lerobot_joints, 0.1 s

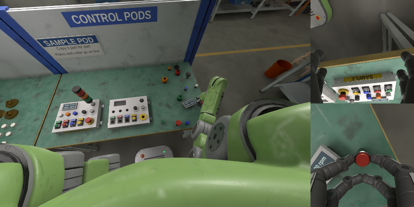R joints 36 -17 64 52 137 123 -136, 406 -437 40, 0 0 -100, -54 -84 0, 20, tips 19 -17 145, 18 19 146, -18 5 140, -18 -5 141. L joints 91 -13 57 70 96 -165 -113, 151 575 125, 31 -9 -95, 28 96 0, 126, tips 18 74 147, 18 -74 147, -18 -74 147, -18 74 147. Torso joints 743. Base. Head -10 62. Camera 95 -11 771, 46 -8 -88, -18 -98 0
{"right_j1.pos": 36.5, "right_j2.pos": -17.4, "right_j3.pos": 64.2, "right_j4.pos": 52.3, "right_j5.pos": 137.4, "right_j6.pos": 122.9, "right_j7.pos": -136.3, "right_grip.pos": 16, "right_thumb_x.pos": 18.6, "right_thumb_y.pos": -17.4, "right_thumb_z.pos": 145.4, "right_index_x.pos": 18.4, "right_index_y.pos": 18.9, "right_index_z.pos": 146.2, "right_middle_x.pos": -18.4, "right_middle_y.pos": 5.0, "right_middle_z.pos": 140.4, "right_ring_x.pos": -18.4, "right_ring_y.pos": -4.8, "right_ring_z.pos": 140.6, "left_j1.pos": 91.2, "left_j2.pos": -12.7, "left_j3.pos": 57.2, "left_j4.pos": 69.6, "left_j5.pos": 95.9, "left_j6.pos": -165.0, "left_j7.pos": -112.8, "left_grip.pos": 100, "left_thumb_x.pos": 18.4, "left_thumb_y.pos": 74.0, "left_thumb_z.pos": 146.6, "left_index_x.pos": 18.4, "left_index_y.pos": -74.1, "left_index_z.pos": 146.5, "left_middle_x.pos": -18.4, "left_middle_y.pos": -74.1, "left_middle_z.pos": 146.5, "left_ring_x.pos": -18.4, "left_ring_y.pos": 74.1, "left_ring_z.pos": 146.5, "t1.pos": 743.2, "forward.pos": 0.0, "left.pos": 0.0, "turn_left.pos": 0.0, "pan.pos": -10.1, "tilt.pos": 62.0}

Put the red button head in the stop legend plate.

{"right_j1.pos": 32.9, "right_j2.pos": -22.7, "right_j3.pos": 71.4, "right_j4.pos": 55.0, "right_j5.pos": 132.7, "right_j6.pos": 130.3, "right_j7.pos": -137.7, "right_grip.pos": 4, "right_thumb_x.pos": 18.6, "right_thumb_y.pos": 14.1, "right_thumb_z.pos": 129.0, "right_index_x.pos": 18.4, "right_index_y.pos": -26.1, "right_index_z.pos": 118.2, "right_middle_x.pos": -18.4, "right_middle_y.pos": -23.0, "right_middle_z.pos": 122.5, "right_ring_x.pos": -18.4, "right_ring_y.pos": 23.2, "right_ring_z.pos": 122.6, "left_j1.pos": 91.2, "left_j2.pos": -12.6, "left_j3.pos": 57.1, "left_j4.pos": 69.6, "left_j5.pos": 95.9, "left_j6.pos": -165.0, "left_j7.pos": -112.9, "left_grip.pos": 100, "left_thumb_x.pos": 18.4, "left_thumb_y.pos": 74.0, "left_thumb_z.pos": 146.6, "left_index_x.pos": 18.4, "left_index_y.pos": -74.1, "left_index_z.pos": 146.5, "left_middle_x.pos": -18.4, "left_middle_y.pos": -74.1, "left_middle_z.pos": 146.5, "left_ring_x.pos": -18.4, "left_ring_y.pos": 74.1, "left_ring_z.pos": 146.5, "t1.pos": 743.3, "forward.pos": 0.0, "left.pos": -0.1, "turn_left.pos": 0.0, "pan.pos": -10.1, "tilt.pos": 62.0}
